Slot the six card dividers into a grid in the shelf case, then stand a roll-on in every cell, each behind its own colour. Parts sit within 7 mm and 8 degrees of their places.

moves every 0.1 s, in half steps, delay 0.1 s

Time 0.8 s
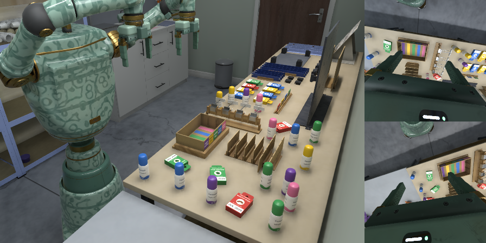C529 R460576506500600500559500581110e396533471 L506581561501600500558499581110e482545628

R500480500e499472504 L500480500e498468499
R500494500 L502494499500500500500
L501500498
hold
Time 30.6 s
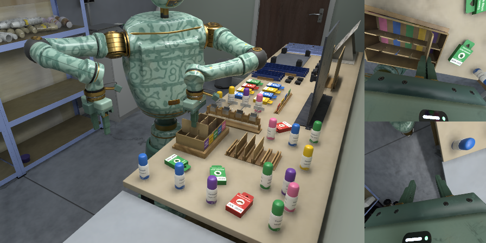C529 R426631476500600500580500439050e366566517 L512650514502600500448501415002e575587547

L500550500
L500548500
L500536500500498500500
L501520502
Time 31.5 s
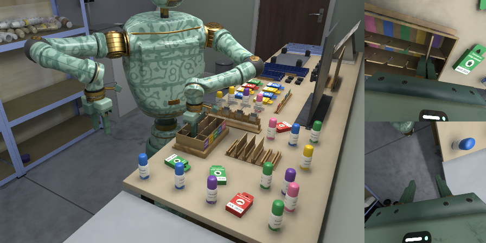C529 R426631476500600500580500439050e366566517 L512662514502600500448501414002e574596548

hold
hold
L501498502
L501496502
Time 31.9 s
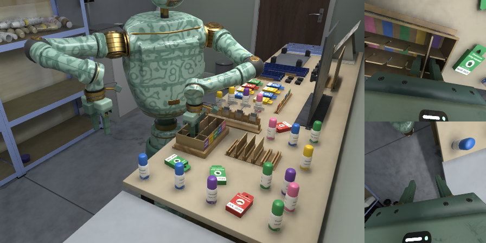C529 R426631476500600500580500439050e366566517 L512663514502600500448501414022e573596548

L501478502e504492501
L500456500
L501450502500494500500
L501450502500484500500
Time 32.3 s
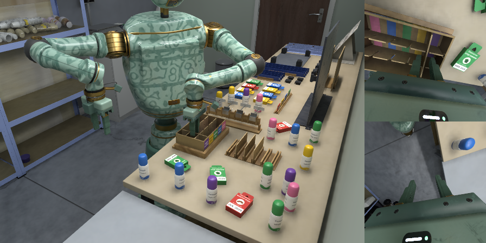C529 R426631476500600500580500439050e366566517 L512656514502600500449501414022e574594548

L502446499500474500500
L504444499502468499500
L512452499502464499500
L524464498500464500500
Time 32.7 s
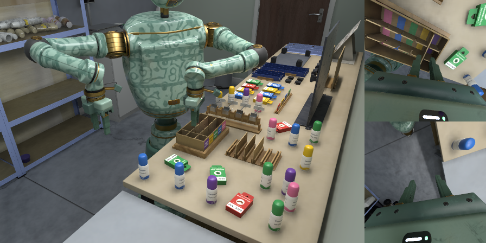C529 R426631476500600500580500439050e366566517 L513645513502600500468501405022e576584546

L538478494500464500500
L549488489502464499500
L555496488502464499500
L559500488500464500500
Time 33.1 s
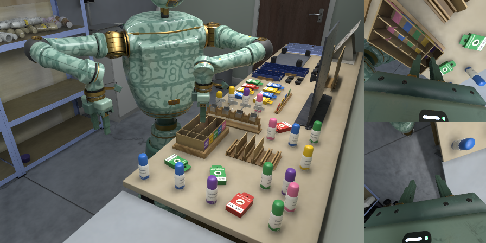C529 R426631476500600500580500439050e366566517 L522640511502600501496501400022e581578549

L561500488500464500500
L561500488500464500500
L559500488500464500500
L559500488500464500500
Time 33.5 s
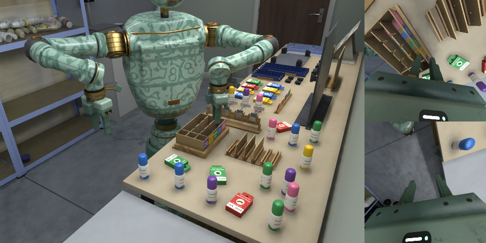C529 R426631476500600500580500439050e366566517 L535641509501600501524501403022e588576555

L558498486500464500500
L558498486502464499500
L557502489501464498500
L555504489499464498500
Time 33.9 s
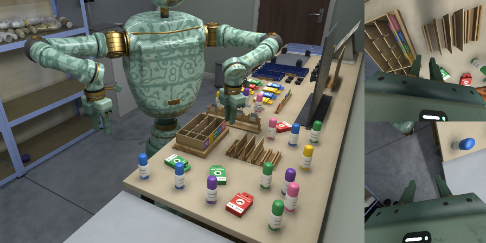C529 R426631476500600500580500439050e366566517 L549640506501600502551501414022e593575560

L547510490500464500500
L539520492500464500500
L528532495500464500500
L518538497500464500500
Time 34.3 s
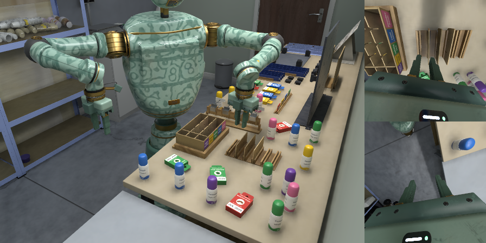C529 R426631476500600500580500439050e366566517 L559644504500600502573501431022e596576563

L510536499500472500500
L502530499500480500500
L500516500
L501504502500496500500
